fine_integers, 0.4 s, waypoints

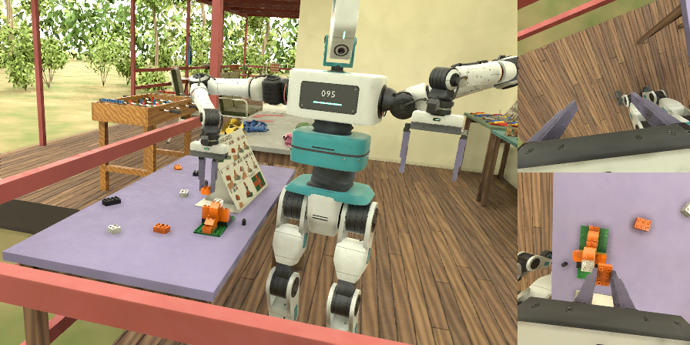R 304 -367 130, 0 -1 -100, 19 -98 1, 30. L 329 362 326, 0 0 -100, 0 -100 0, 128. Base. Camera 1623 412 618, -88 -39 -26, -42 91 7
30394,-36701,13010,31205,2917,5,3046,32901,36202,32588,-31407,-1,1,12800,0,0,0

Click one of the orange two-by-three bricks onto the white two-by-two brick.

30789,-32143,11750,31205,3063,51,26,32918,36205,32588,-31416,-1,-2,12800,-1,4,2
